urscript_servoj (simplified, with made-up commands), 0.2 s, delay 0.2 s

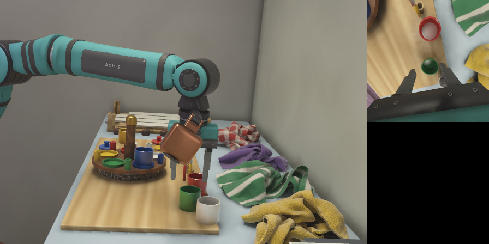R joints 24 25 67 0 88 66, 835 -341 91, -1 1 -100, 100 0 -1, 61. Camera 797 -1296 428, 2 98 -22, 100 0 7
servoj([0.4156, 0.4382, 1.1753, 0.0025, 1.5296, 1.1547])
rq_move(113)

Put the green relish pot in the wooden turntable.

servoj([0.4194, 0.4491, 1.1777, 0.0003, 1.5115, 1.1517])
